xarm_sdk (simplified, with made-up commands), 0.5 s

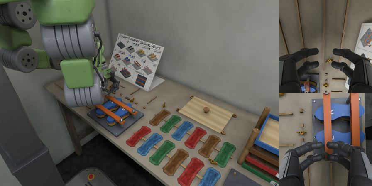R 380 74 92, 0 -35 -94, -100 0 0, 7, tips 18 -13 129, 18 10 127, -18 15 130, -18 -16 130. L 470 332 125, 0 0 -100, 100 0 0, 31, tips 19 23 131, 18 -23 130, -18 -23 130, -18 23 131. Base. Camera -137 -621 709, 59 55 -59, 67 -74 -1
right.set_servo_cartesian([380.1, 74.1, 92.2, -179.8, -20.4, -90.1])
right.set_gripper_position(46)
right.move_thumb(18.1, -12.7, 128.6)
right.move_index(18.4, 10.2, 127.3)
right.move_middle(-18.4, 15.0, 130.2)
right.move_ring(-18.4, -15.7, 130.3)
left.set_servo_cartesian([469.8, 332.3, 124.6, -179.9, 0.0, 90.2])
left.set_gripper_position(208)
left.move_thumb(18.5, 23.5, 130.8)
left.move_index(18.4, -23.5, 130.2)
left.move_middle(-18.4, -23.4, 130.4)
left.move_ring(-18.4, 23.1, 130.6)
base.move(0.0, 0.0, 0.0)

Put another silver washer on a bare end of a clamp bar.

right.set_servo_cartesian([371.2, 83.6, 89.2, -179.8, -19.9, -89.6])
right.move_thumb(18.1, -12.6, 128.5)
right.move_index(18.4, 9.6, 127.5)
right.move_middle(-18.4, 8.1, 126.8)
right.move_ring(-18.4, -8.8, 126.9)
left.set_servo_cartesian([470.1, 332.2, 124.8, -179.9, 0.0, 90.2])
left.move_thumb(18.5, 23.4, 130.6)
left.move_index(18.4, -23.8, 130.7)
left.move_middle(-18.4, -23.7, 130.6)
left.move_ring(-18.4, 22.8, 130.5)
base.move(-0.1, 0.0, 0.0)
